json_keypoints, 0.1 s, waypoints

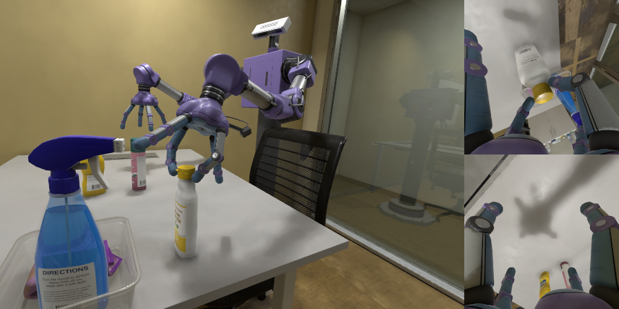R 705 -203 234, 0 0 -100, -3 100 0, 195, tips 0 -110 179, 109 0 179, 0 109 179, -109 0 179. L 789 589 202, 41 18 -89, -41 91 0, 49, tips 0 32 179, 143 0 160, 0 -36 179, -143 0 160. Camera 981 1061 353, -55 -81 -20, -84 55 6
{"right": {"points": [704.9, -202.9, 353.6, 708.7, -310.5, 233.6, 701.1, -95.2, 233.6], "thumb": [0.0, -109.6, 178.9], "index": [109.4, 0.0, 179.0], "middle": [0.0, 109.4, 179.0], "ring": [-109.4, 0.0, 179.0]}, "left": {"points": [739.5, 567.2, 309.6, 774.9, 620.6, 202.4, 803.0, 557.6, 202.5], "thumb": [0.0, 32.2, 179.0], "index": [143.3, 0.0, 160.1], "middle": [-0.2, -36.3, 178.5], "ring": [-143.0, 0.0, 160.3]}}

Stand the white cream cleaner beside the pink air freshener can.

{"right": {"points": [704.7, -202.6, 354.0, 708.4, -310.2, 234.0, 701.0, -95.0, 234.0]}, "left": {"points": [739.4, 567.4, 309.7, 777.0, 616.7, 202.5, 801.4, 560.9, 202.7], "thumb": [0.0, 27.2, 179.0], "index": [145.5, 0.0, 158.5], "middle": [-0.2, -32.3, 178.5], "ring": [-146.7, 0.0, 156.8]}}
